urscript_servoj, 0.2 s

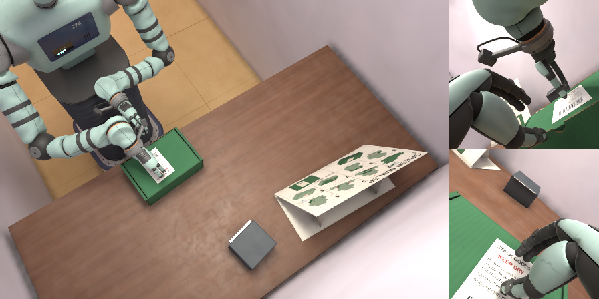R joints 52 18 -37 96 43 -99 87, 574 -17 887, 11 17 -98, 99 -1 11, 35, tips 12 13 105, 18 58 105, 3 63 107. L joints 30 14 -64 120 -21 -111 111, 433 10 903, 74 0 -68, -67 -17 -73, 36, tips 13 -15 105, 17 -64 106, 4 -63 106. Torso joints 226. Base. Camera 1003 -121 2051, -27 26 -93, 63 77 3
servoj([0.9125, 0.3186, -0.6406, 1.6798, 0.7587, -1.7299, 1.5240]) # right
rq_move(143) # right
set_thumb([0.012, 0.013, 0.105]) # right
set_index([0.018, 0.058, 0.105]) # right
set_middle([0.003, 0.063, 0.107]) # right
servoj([0.5233, 0.2507, -1.1194, 2.0888, -0.3674, -1.9365, 1.9312]) # left
rq_move(142) # left
set_thumb([0.013, -0.015, 0.105]) # left
set_index([0.017, -0.064, 0.106]) # left
set_middle([0.004, -0.063, 0.106]) # left
set_torso([0.226])
set_base([0.000, 0.000, 0.0000])

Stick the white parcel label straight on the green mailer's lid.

servoj([0.8632, 0.3176, -0.6477, 1.7977, 0.7480, -1.8207, 1.5791]) # right
rq_move(166) # right
set_thumb([0.013, 0.019, 0.104]) # right
set_middle([0.003, 0.059, 0.105]) # right
servoj([0.4740, 0.3195, -0.8626, 2.3046, 0.0693, -1.9871, 1.7133]) # left
rq_move(98) # left
set_thumb([0.013, -0.009, 0.105]) # left
set_index([0.017, -0.070, 0.106]) # left
set_middle([0.004, -0.071, 0.106]) # left
set_base([0.000, 0.000, 0.0001])
